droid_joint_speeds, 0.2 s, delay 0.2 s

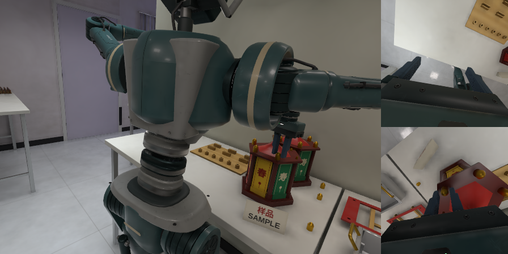R joints 97 63 -102 132 -92 83 93, 336 -226 213, 0 0 -100, 41 91 0, 26. L joints -11 117 21 108 -62 88 -155, 379 388 380, 1 -1 -100, 0 -100 1, 110. Torso joints 487. Base. Camera -395 -333 463, 80 54 -27, 58 -81 9

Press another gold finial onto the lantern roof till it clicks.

[0.06, 0.00, 0.07, 0.00, 0.12, 0.09, -0.01, 1.00, 0.00, 0.00, 0.00, 0.00, 0.00, 0.00, 0.00, 0.00, 0.000, 0.000, 0.000, 0.00]
